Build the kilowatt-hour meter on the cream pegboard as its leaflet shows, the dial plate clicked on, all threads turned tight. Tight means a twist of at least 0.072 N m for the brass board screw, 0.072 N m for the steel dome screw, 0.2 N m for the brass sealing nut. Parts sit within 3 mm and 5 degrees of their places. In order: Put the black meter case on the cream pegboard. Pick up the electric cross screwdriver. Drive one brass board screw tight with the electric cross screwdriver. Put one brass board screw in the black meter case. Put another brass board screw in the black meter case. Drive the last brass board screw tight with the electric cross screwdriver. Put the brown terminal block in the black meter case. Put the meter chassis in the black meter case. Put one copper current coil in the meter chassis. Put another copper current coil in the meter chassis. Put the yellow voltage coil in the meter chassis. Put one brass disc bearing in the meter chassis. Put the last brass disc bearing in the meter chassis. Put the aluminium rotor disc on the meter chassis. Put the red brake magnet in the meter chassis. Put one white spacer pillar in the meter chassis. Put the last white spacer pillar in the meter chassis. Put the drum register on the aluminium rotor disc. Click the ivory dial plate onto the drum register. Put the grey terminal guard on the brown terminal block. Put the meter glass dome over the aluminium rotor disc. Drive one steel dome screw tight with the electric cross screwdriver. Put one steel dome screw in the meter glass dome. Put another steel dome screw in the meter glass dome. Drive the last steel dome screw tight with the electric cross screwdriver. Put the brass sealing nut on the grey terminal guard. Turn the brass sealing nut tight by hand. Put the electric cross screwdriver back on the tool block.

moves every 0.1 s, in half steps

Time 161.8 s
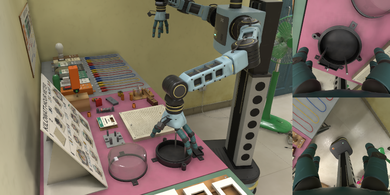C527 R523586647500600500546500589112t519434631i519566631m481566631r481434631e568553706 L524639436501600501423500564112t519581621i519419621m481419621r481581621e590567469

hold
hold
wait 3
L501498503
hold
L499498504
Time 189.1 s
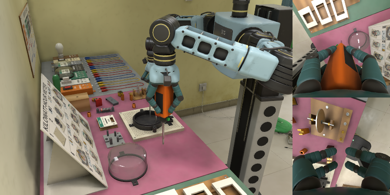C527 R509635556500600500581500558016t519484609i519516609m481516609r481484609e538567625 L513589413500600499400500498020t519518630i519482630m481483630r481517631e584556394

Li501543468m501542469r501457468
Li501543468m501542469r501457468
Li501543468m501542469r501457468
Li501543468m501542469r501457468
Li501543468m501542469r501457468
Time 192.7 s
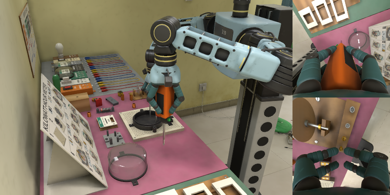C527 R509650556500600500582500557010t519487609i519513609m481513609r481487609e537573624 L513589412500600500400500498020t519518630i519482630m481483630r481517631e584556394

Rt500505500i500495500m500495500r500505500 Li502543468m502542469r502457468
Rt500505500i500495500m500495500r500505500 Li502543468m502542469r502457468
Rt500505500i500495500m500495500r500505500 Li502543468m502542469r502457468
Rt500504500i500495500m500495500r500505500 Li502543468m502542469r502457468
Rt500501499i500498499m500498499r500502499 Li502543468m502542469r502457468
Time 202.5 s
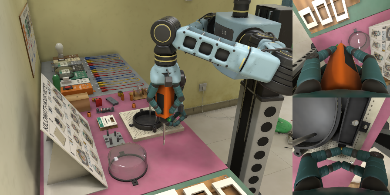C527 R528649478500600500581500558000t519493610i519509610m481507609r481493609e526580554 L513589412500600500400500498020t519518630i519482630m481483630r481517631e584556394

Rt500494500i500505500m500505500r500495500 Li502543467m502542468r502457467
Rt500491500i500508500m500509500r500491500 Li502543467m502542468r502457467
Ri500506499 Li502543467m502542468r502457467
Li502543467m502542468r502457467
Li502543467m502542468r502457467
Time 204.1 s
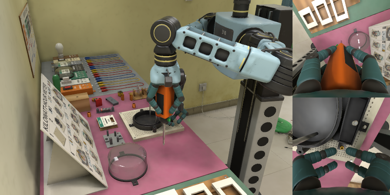C527 R528647478499600500581501559017t519483609i519517609m481517609r481483609e525578554 L513589412500600500400500498020t519518630i519482630m481483630r481517631e584556394

R488418567500462500500 Li502543466m502542468r502457467
R479428607500442500500 Li502543466m502542468r502457467
R471446636500428500500 Li502543467m502542469r502457468
R468470651501418498500 Li502543467m502542469r502457468
R469486654503412499500 Li502543467m502543469r502457468
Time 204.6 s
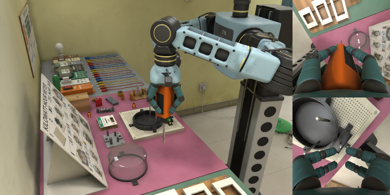C527 R523635497499600498555502583017t519483609i519517609m481517609r481483609e519571574 L513589412500600500400500498020t519518630i519482630m481483630r481517631e584556394

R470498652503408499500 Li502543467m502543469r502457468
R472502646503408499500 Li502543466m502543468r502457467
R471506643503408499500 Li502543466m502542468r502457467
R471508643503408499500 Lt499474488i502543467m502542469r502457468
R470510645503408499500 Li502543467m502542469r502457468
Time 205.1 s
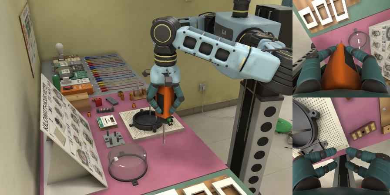C527 R517635525499600499497501600017t519483609i519517609m481517609r481483609e523568601 L513589412500600500400500498020t519518630i519482630m481483630r481517631e584556394

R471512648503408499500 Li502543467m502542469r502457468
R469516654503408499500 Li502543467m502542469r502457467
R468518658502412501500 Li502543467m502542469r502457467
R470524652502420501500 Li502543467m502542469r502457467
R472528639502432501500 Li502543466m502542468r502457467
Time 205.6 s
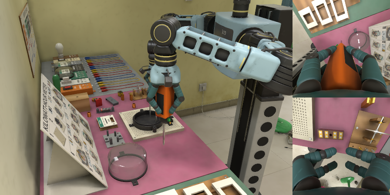C527 R510638554499600499441501581017t519483609i519517609m481517609r481483609e537566624 L513589412500600500400500498020t519518630i519482630m481483630r481517631e584556394

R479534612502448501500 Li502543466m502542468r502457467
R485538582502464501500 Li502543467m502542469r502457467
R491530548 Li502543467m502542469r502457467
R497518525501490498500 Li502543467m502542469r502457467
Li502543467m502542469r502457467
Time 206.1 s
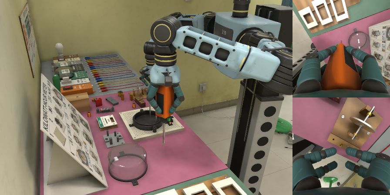C527 R507644569499600499423500564017t519483609i519517609m481517609r481483609e545566632 L513589412500600500400500498020t519518630i519482630m481483630r481517631e584556394

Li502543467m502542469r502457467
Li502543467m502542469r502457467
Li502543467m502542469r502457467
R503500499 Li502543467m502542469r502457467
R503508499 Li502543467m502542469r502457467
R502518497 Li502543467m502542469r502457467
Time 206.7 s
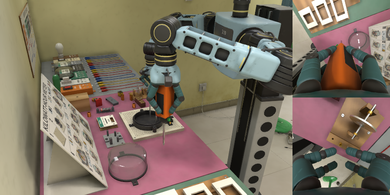C527 R507645569500600499423501563017t519483609i519517609m481517609r481483609e545567632 L513589412500600500400500498020t519518630i519482630m481483630r481517631e584556394

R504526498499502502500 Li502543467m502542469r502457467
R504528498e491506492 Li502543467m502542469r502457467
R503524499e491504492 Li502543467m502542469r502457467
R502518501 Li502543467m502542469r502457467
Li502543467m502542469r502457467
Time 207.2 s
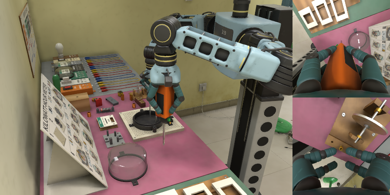C527 R507650569500600499423500564017t519483609i519517609m481517609r481483609e544568631 L513589412500600500400500498020t519518630i519482630m481483630r481517631e584556394

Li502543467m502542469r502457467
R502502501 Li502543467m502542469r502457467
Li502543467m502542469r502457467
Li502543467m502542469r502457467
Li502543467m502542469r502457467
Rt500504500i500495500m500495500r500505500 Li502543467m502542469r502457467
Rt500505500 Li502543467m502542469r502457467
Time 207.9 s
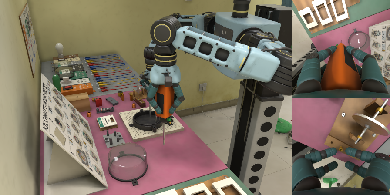C527 R507650569500600499423500564013t519485609i519515609m481515609r481485609e544568631 L513589412500600500400500498020t519518630i519482630m481483630r481517631e584556394

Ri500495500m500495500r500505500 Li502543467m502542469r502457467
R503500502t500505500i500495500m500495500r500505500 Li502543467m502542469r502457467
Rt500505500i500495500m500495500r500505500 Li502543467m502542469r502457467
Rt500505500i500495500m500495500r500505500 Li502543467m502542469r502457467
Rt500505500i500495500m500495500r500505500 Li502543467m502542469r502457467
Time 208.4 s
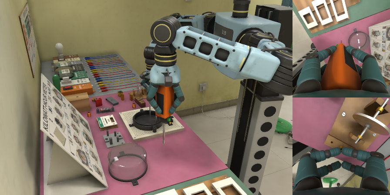C527 R507650569500600499423500564000t519492609i519508609m481508609r481492609e544568631 L513589412500600500400500498020t519518630i519482630m481483630r481517631e584556394

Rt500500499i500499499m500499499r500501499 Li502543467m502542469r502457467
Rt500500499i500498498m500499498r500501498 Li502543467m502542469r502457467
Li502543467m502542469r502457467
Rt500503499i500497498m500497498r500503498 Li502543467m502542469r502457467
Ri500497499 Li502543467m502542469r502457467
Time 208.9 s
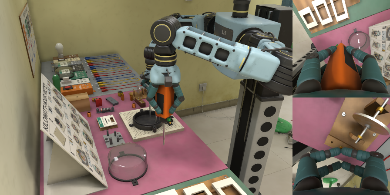C527 R507650569500600499423500564000t519492609i519508609m481507608r481493608e544568631 L513589412500600500400500498020t519518630i519482630m481483630r481517631e584556394

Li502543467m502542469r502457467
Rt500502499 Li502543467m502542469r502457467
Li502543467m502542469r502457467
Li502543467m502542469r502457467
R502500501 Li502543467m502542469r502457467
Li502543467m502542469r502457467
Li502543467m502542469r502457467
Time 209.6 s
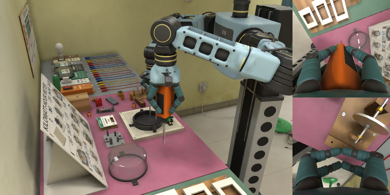C527 R507650569500600499423500564000t519493609i519508609m481506608r481494608e544568631 L513589412500600500400500498020t519518630i519482630m481483630r481517631e584556394

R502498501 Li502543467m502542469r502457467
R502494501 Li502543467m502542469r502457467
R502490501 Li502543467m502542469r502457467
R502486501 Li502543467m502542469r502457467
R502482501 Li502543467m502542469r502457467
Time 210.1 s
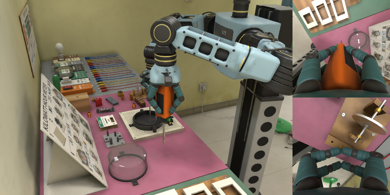C527 R507649569500600499423500564000t519493609i519508610m481506608r481494608e544567631 L513589412500600500400500498020t519518630i519482630m481483630r481517631e584556394

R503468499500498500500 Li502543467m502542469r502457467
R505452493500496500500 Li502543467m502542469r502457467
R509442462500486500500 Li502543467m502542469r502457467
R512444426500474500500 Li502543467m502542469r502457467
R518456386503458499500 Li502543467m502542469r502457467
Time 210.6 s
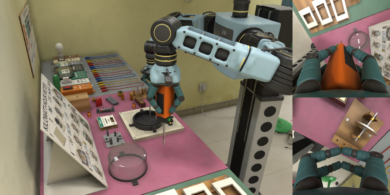C527 R508641565500600499420500560000t519493609i519508610m481506608r481494608e543565630 L513589412500600499400500498020t519518630i519482630m481483630r481517631e584556394

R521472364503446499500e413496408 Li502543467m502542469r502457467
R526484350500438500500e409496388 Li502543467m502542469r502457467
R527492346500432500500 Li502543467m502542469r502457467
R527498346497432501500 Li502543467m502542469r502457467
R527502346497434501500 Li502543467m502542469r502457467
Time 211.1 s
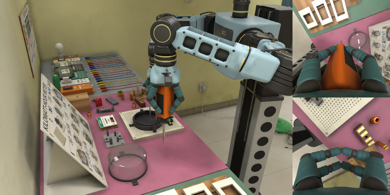C527 R511637540500600501404500528000t519493609i519508610m481506608r481494608e526565609 L513589412500600499400500498020t519518630i519482630m481483630r481517631e584556394

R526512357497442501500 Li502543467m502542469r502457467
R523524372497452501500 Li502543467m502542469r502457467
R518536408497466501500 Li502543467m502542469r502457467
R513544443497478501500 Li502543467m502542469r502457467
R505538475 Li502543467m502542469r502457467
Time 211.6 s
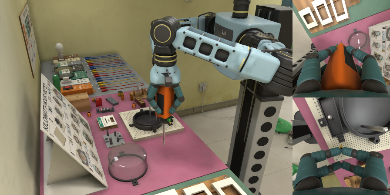C527 R516642513500600501400500493000t519493609i519508610m481506608r481494608e519569588 L513589412500600500400500498020t519518630i519482630m481483630r481517631e584556394

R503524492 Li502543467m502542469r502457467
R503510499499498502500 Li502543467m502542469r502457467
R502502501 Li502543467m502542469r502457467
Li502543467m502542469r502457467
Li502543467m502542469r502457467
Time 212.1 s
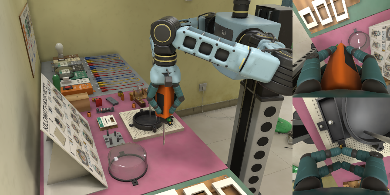C527 R516645512500600500400500490000t519493609i519508610m481506608r481494608e519570586 L513589412500600500400500498020t519518630i519482630m481483630r481517631e584556394

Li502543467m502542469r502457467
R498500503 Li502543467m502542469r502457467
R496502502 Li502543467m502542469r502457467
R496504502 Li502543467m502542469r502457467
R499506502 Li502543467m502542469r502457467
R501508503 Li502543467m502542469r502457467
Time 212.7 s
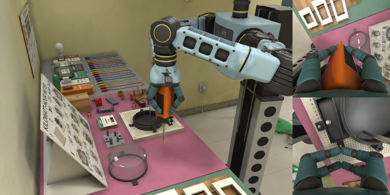C527 R515646512500600500400500491000t519493609i519508610m481506608r481494608e519571586 L513589412500600500400500498020t519518630i519482630m481483630r481517631e584556394

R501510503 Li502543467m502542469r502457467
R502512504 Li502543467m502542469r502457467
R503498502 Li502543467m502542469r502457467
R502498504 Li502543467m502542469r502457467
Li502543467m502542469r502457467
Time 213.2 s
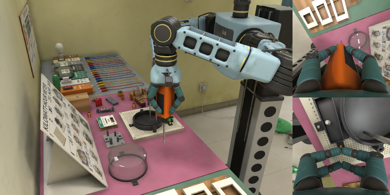C527 R515646512500600500400500491000t519493609i519508609m481506608r481494608e520571586 L513589412500600500400500498020t519518630i519482630m481483630r481517631e584556394

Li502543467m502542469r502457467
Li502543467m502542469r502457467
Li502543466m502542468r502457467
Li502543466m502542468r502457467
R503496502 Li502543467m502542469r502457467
